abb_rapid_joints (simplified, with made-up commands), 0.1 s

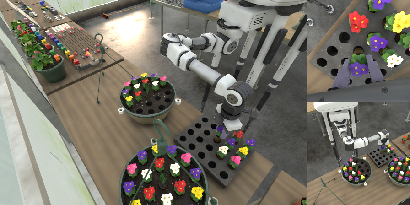R joints 1 103 -90 106 -77 86 -60, 527 386 958, -1 0 -100, 26 97 -1, 33. Torso joints 633. Base. Camera 910 635 1557, -23 -64 -73, -92 39 -5
MoveAbsJ [0.8,103.3,-89.9,106.4,-76.6,86.4,-59.8], v10, fine, tool0;
g_MoveTo 33.4;
Set_torso [632.8];
Set_base [0.0,0.0,0.0];

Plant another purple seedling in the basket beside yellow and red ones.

MoveAbsJ [1.4,106.8,-85.3,104.4,-72.0,90.4,-61.3], v300, fine, tool0;
g_MoveTo 32.9;
Set_base [-0.1,0.0,0.0];
